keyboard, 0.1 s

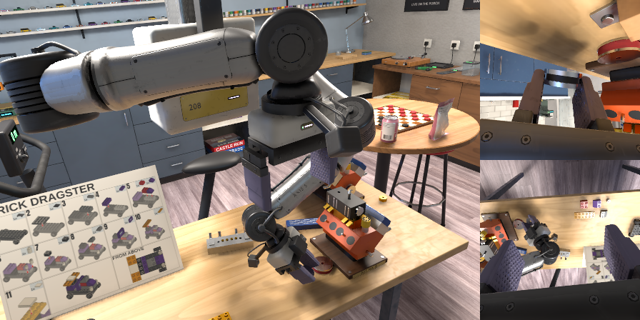R 52 213 365, 0 100 0, -86 0 -52, 94. L 117 582 578, 64 75 -17, 41 -15 90, 35. Base. Camera 645, -4 43 90, 100 8 0

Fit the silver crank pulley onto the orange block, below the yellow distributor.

L> d8 r9 i4 e2 j4 x35
